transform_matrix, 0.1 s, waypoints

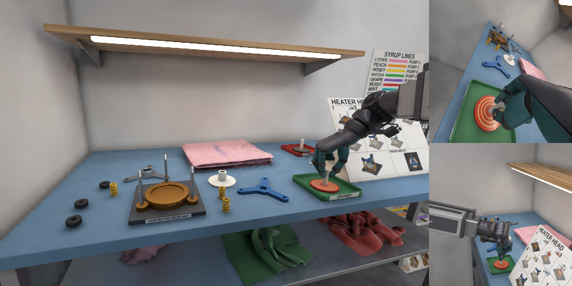R 559 -17 50, 0 0 -100, 33 95 0, 8, tips 16 37 122, 23 61 122, 7 59 123, -8 31 76, -18 31 67. Base. Camera 72 425 291, 95 -18 -26, -18 -98 2
matrix: -0.945 0.327 0.005 0.559 0.327 0.945 -0.003 -0.017 -0.006 -0.001 -1.000 0.050; gripper: 0.008; thumb: 0.016 0.037 0.122; index: 0.023 0.061 0.122; middle: 0.007 0.059 0.123; ring: -0.008 0.031 0.076; little: -0.018 0.031 0.067
base: 0.000 0.000 0.000

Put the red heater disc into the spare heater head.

matrix: -0.945 0.327 0.005 0.559 0.327 0.945 -0.003 -0.014 -0.006 -0.001 -1.000 0.092; gripper: 0.000; thumb: 0.015 0.041 0.120; middle: 0.006 0.053 0.121; ring: -0.008 0.029 0.070; little: -0.016 0.031 0.062
